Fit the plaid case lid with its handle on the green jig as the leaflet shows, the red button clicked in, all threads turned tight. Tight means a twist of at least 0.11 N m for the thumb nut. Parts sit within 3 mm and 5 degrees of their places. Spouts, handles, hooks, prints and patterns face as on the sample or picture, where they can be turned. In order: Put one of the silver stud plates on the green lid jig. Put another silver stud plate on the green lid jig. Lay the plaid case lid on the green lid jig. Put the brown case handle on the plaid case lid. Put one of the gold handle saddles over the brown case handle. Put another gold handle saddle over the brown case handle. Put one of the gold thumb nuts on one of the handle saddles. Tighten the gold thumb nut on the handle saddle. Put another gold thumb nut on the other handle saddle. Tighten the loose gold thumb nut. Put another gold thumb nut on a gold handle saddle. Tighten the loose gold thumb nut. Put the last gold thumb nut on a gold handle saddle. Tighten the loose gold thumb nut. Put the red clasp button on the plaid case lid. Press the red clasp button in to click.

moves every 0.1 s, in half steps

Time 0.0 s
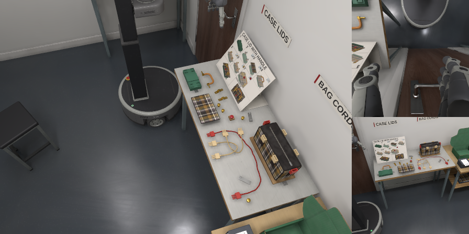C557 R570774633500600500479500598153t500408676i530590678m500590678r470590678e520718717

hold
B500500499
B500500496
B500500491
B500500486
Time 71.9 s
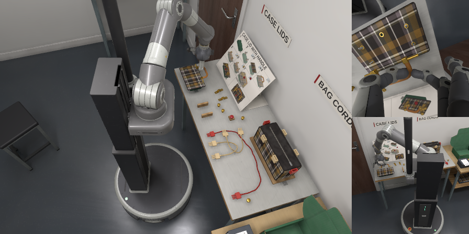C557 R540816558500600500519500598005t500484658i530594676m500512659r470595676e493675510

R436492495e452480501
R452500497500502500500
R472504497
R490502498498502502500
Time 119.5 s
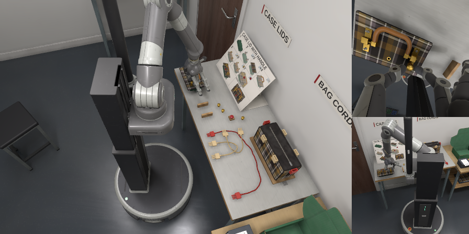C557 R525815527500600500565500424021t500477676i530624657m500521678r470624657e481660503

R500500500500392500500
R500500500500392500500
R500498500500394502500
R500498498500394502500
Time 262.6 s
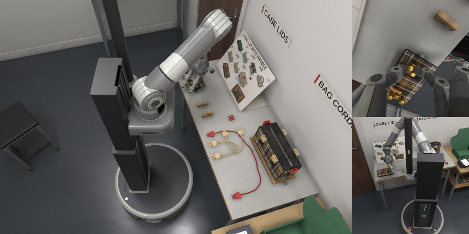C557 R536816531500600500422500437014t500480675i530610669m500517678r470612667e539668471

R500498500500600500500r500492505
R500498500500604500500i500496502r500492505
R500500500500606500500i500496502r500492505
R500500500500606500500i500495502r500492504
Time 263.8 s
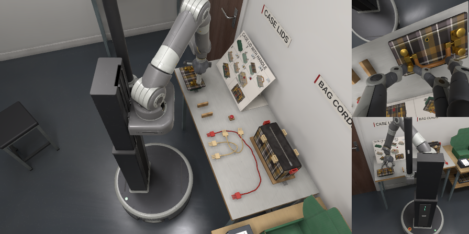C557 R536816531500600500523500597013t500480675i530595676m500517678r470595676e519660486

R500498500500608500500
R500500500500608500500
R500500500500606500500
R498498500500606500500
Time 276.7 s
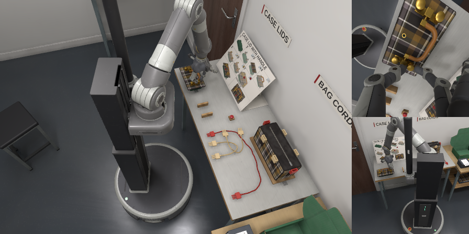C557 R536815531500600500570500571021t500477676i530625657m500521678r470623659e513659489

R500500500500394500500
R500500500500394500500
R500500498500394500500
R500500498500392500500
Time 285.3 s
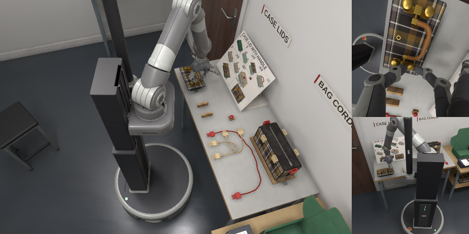C557 R536815531500600500582500557020t500477675i530624657m500521678r470624657e511659490

R500500498500394500500
R500500498500394500500
R500500498500394500500
R500500500500394500500
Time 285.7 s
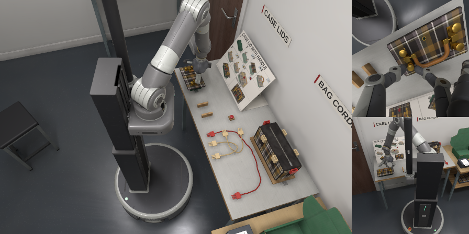C557 R536815531500600500523500597020t500477675i530624657m500521678r470624657e519659485

R500500500500394500500
R500500500500394500500
R500502500500394500500
R500506500500410500500
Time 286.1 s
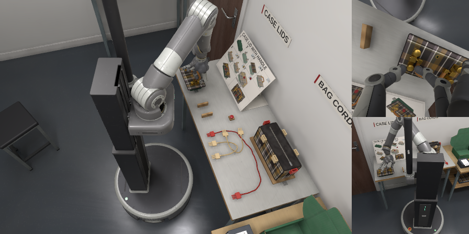C557 R536815531500600500435500576020t500477675i530624657m500521678r470624657e527661480

R500508498500454500500
R500506500500488500500
hold
hold
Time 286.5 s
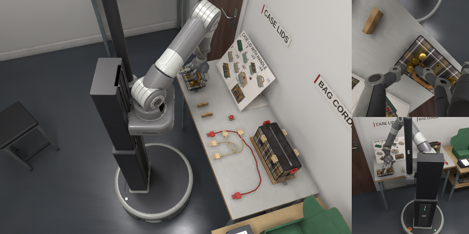C557 R536816531500600500420500560020t500477675i530624657m500521678r470624657e529663479

hold
Rt500504500m500495500
hold
Rm500495500
Rt500501500m500497499
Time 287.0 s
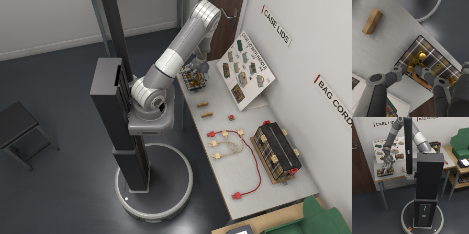C557 R536816531500600500421500561015t500480676i530624657m500518678r470624657e529663479

Rt500506497i500496504m500488495r500496503
Rt500512495i500493506m500480491r500493505
Rt500514494i500493506m500478490r500492506
Rt500514495i500492506m500477490r500492506
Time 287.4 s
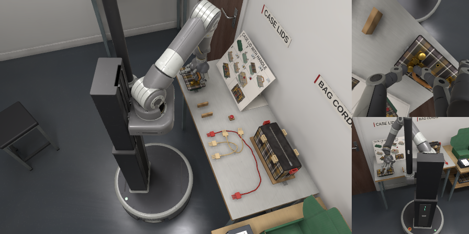C557 R535816531500600500421500561013t500481675i530620661m500517678r470619661e529663479

R502500500500512500500i500492506r500493505
R502500500500546500500t500512495i500492506m500480491r500492505
R500500500500574500500t500513495i500492505m500478490r500492505
R500500500500582500500i500493505r500493504
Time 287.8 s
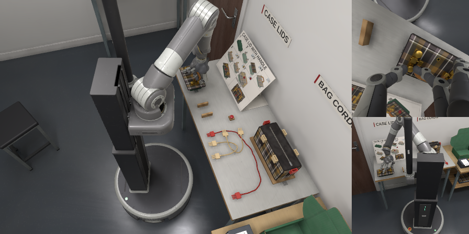C557 R536816531500600500444500583012t500481675i530609669m500516678r470609668e526662481

R502500500500584500500i500494503r500494504
R502500498500584500500i500496502r500495503
R500500498500582500500i500499500r500495503
R500500498500582500500i500496502r500495503
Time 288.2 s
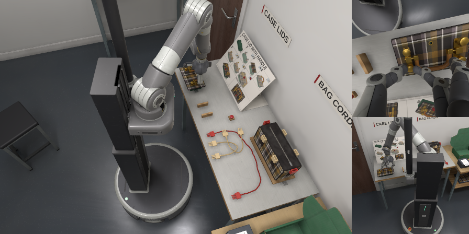C557 R536816531500600500505500600012t500481675i530603672m500516678r470602672e521661485

R500500498500568500500i500495502r500495503
R500498498500536500500r500495503
Ri500496502r500495502
Ri500496502
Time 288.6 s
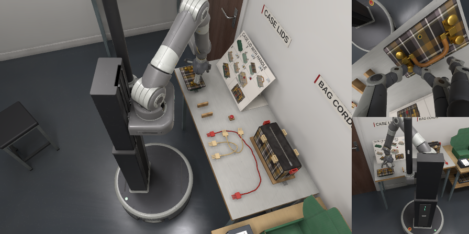C557 R536816531500600500537500593012t500481675i530598675m500516678r470595676e518660487

hold
Rt500508497i500499500m500486495r500501500
Rt500501499i500502499m500498499
Rt500499500m500501500
R502500500t500497500m500502500
Rt500498500
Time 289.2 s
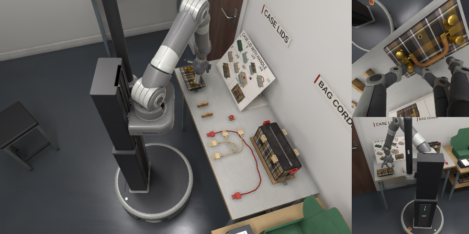C557 R536816531500600500536500593017t500479675i530597675m500519678r470595676e518660487

R500500500
hold
hold
R500500500500488500500t500501500
R500500500500454500500
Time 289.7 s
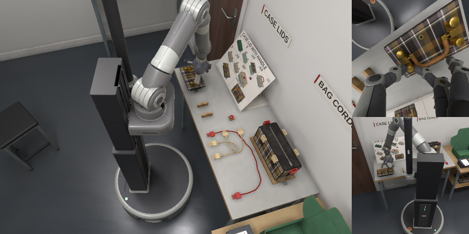C557 R536816531500600500528500596018t500478675i530597675m500519678r470595676e518660487

R500500498500426500500i500504498m500501500r500504498
R500500498500418500500e520504488
R500500500500418500500
R498500502500418500500
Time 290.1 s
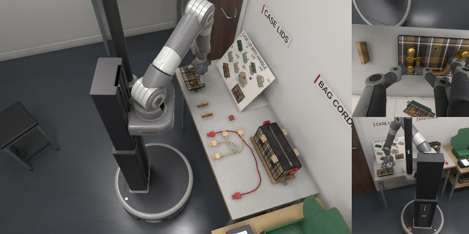C557 R536816531500600500466500594018t500479675i530601674m500520678r470599674e523661484

R500500500500416500500t500499500i500504498r500504498
R502500500500416500500
R500500500500432500500
R500500500500466500500i500504497r500505497
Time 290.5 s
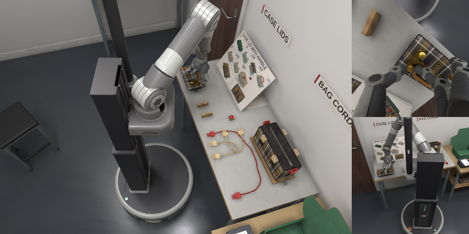C557 R536816531500600500421500562019t500478675i530604672m500520678r470602672e528663480

R500500500500490500500i500509494r500510494
Ri500509494r500510494
R500500498500502500500i500511493m500501500r500511493
Rt500503501i500514490m500495500r500514489
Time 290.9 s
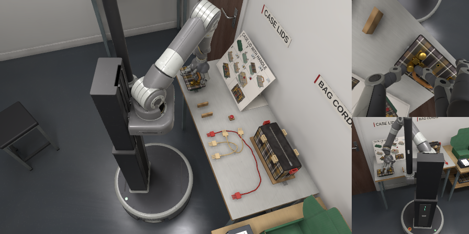C557 R536816531500600500420500561019t500478675i530617664m500520678r470615665e529663480

hold
Rt500504501m500495500
Rt500502499m500496498
Rt500507497i500499501m500488495r500497503
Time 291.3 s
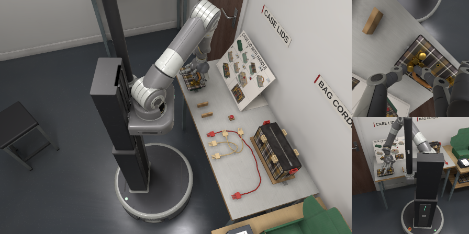C557 R536816531500600500421500561015t500480676i530623659m500518678r470624657e529663480

Rt500512494i500495504m500479490r500494505
Rt500514494i500491507m500477490r500492506
Rt500514494i500492507m500477490r500492506
R500498500500508500500i500492506r500492506
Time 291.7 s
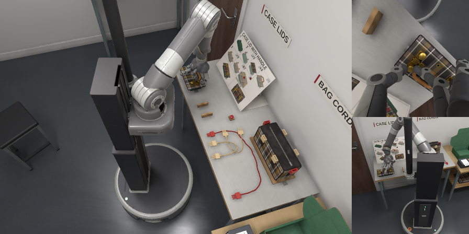C557 R536816531500600500421500561012t500481675i530615665m500517678r470615664e529663480

R500498500500528500500i500492505r500492505
R500498500500546500500i500495503r500492505
R500498500500552500500r500492505
R500498500500544500500i500504498r500493504
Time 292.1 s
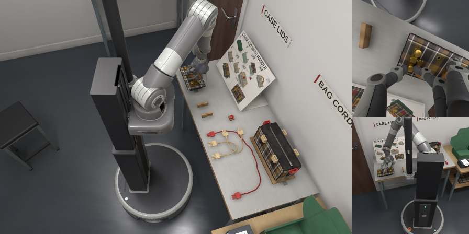C557 R536816531500600500445500584012t500481675i530603673m500516678r470605671e526662482

R500498500500522500500r500492504
R500498500500506500500r500493504
hold
Ri500499500r500495503
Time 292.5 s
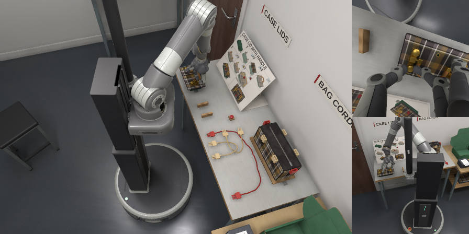C557 R536816531500600500450500587012t500481675i530608670m500516678r470598675e525662482

hold
Ri500497501
Ri500495503
Ri500494503
Ri500494503
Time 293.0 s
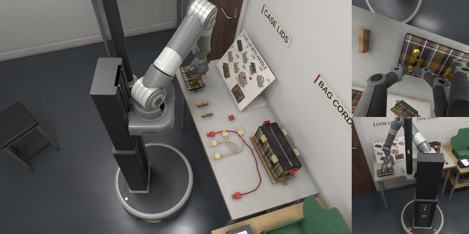C557 R536816531500600500450500587012t500481675i530602673m500516678r470595676e525662482

hold
Ri500496502
R500498500500502500500
R500498500500518500500
R500498500500538500500
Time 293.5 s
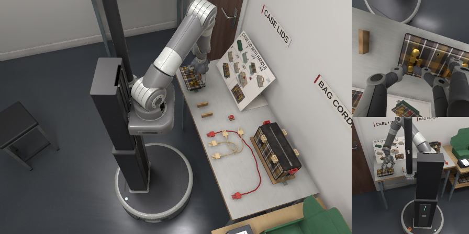C557 R536816531500600500455500589012t500481675i530596676m500516678r470595676e525662483

R500498500500532500500
R500498500500514500500
hold
hold
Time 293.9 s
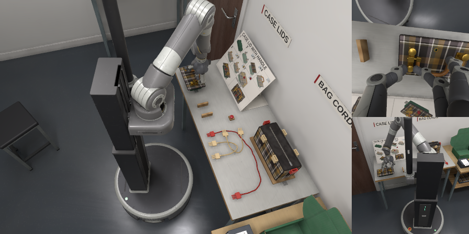C557 R536816531500600500469500595012t500481675i530596676m500516678r470595676e523661483

R500498500500522500500
R500498500500542500500
R500498500500530500500
hold
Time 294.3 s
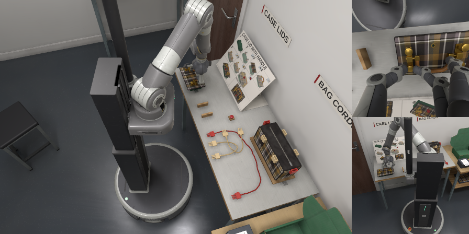C557 R536816531500600499487501599012t500481675i530596676m500516678r470595676e522661485

hold
R500498500500524500500
R500498500500542498500
R500498498502530498500
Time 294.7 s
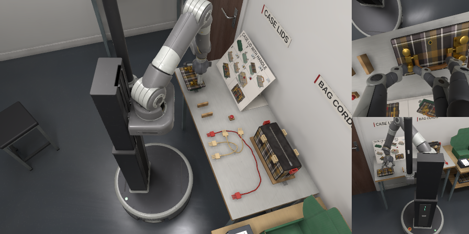C557 R536816531500600499504501600012t500481675i530596676m500516678r470595676e520661486

R500500498
R502500498500502502500
hold
hold
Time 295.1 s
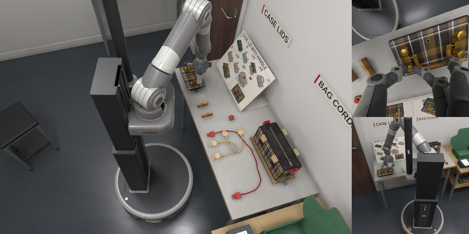C557 R536816531499600500508500600011t500482675i530596676m500516678r470595676e520660485

Rt500510496i500499500m500483493
Rt500504499m500494498
Rt500499500i500501500m500501500
Rt500498500i500501500m500502500
Rt500497500m500502500
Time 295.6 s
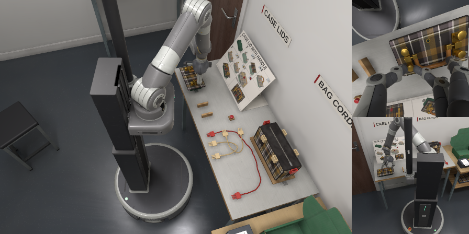C557 R536816531500600500508500600015t500480675i530596676m500518678r470595676e520660485

hold
R498498500
R498484500t500500499
R500470500t500501500
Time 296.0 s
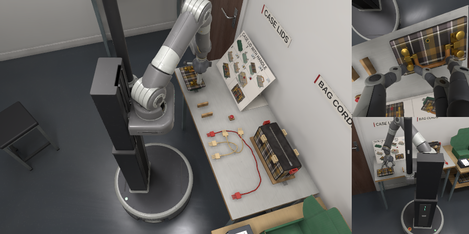C557 R536815531500600500508500600018t500478675i530596676m500519678r470595676e520659485

R500466500t500499500i500510494m500501500r500511494
R498470498t500499501i500516491r500517491
R500482500i500516490r500519488
Rt500499501i500516489m500501500r500516489
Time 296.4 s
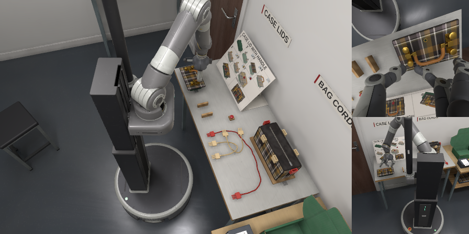C557 R536809531500600500508500600019t500478676i530612667m500520678r470612666e518655482

Ri500513490r500513490
Rt500499500i500510492r500509493
Rr500505496
hold
Ri500501499r500501499
hold
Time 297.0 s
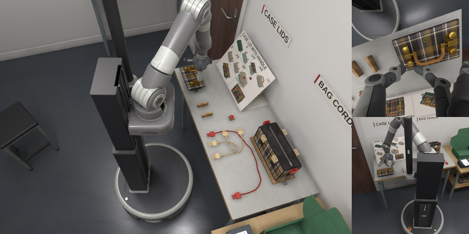C557 R536809531500600500508500600021t500477676i530624657m500521678r470624657e518655482

hold
Rt500497501m500504501
Rt500480506m500520505
Rt500460507m500545506
Rt500444501m500557500
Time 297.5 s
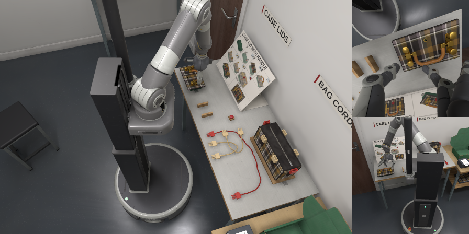C557 R536809531500600500508500600078t500451683i530624657m500552685r470624657e518655482

Rt500450495m500549494
hold
Rt500482494
Rt500491497
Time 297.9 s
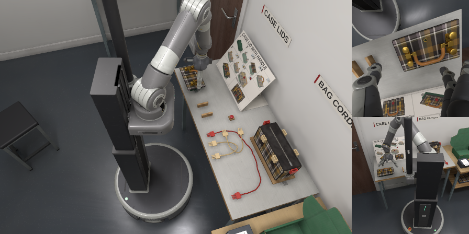C557 R536809531500600500508500600153t500411677i530624657m500590678r470624657e518655482

hold
R504502494t500506499m500492500
R512502482t500511500m500488500
R520502474500498500500t500511500m500489500
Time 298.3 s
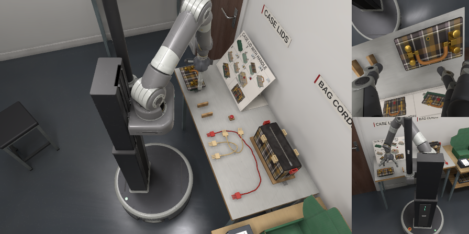C557 R537809528500600500508500600140t500417676i530624657m500580679r470624657e519655481

R522502474t500509499m500489499
R523504470500498500500t500508500m500489500
R527504463500496498500t500507500m500489500
R531504457500496498500t500506500m500488500
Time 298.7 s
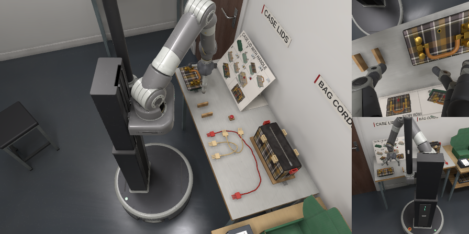C557 R543810521500600500506500600118t500426677i530624657m500567678r470624657e522655477

R533506455500496500500t500507499m500488500
R533506455t500507499m500488500
R531506457500498500500t500508500m500488500
R531506457500496500500t500508500m500488498
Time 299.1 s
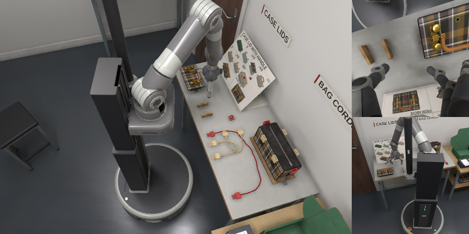C557 R550811511500600500503500600095t500434676i530624657m500552678r470624657e527655471

R533508457t500509500m500488493
R533508457500496500500t500510500m500488487
R531508457t500510500m500488485
R531508457498498500500t500510500m500489489
